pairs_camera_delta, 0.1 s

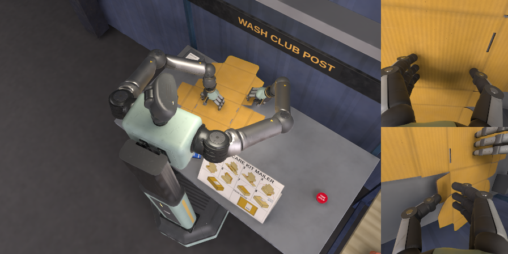R 370 -164 2052, -40 16 91, -78 -57 -24, 21, tips 0 -16 143, 23 23 147, 0 23 147, -23 23 146. L 130 -151 2124, 11 44 89, -87 -39 31, 105, tips 0 62 145, 23 -61 146, 0 -60 146, -23 -61 146. Base. Camera 1864, -11 -44 -89

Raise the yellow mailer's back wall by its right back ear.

R: position x=+0 y=+2 z=+16 rotation rx=+4.8 ry=-7.1 rz=+3.2 grip=+9 thumb thumb_x=+0 thumb_y=-8 thumb_z=+2 index index_x=+0 index_y=+0 index_z=+0 middle middle_x=+0 middle_y=+0 middle_z=+0 ring ring_x=+0 ring_y=+0 ring_z=+0 | L: position x=+0 y=+6 z=+11 rotation rx=-0.2 ry=+0.0 rz=+0.0 grip=-2 thumb thumb_x=+0 thumb_y=-4 thumb_z=+1 index index_x=+0 index_y=-1 index_z=-1 middle middle_x=+0 middle_y=-2 middle_z=+0 ring ring_x=+0 ring_y=+2 ring_z=+0 | base forward=+0 left=+0 turn_left=-0.1
